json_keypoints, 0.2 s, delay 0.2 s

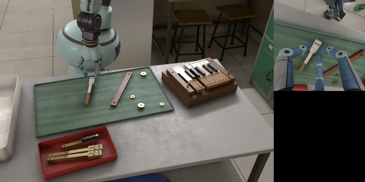R -24 -336 53, 0 0 -100, 100 3 0, 30, tips 0 -38 146, 14 8 147, -14 8 147. Base. Camera 192 -1398 818, -2 78 -63, 100 4 1
{"arm": {"points": [-24.6, -335.7, 173.2, -49.5, -337.0, 53.2, 0.7, -335.6, 53.2], "thumb": [0.0, -37.5, 146.4], "index": [13.7, 8.1, 146.9], "middle": [-13.6, 8.1, 146.7]}, "base": [0.0, 0.0, 0.000]}

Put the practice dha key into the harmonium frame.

{"arm": {"points": [-24.8, -335.0, 148.1, -49.5, -336.2, 28.1, 0.2, -334.9, 28.1], "thumb": [0.0, -37.2, 146.4], "index": [13.3, 8.0, 146.9], "middle": [-13.3, 8.1, 146.7]}, "base": [0.0, 0.2, 0.000]}
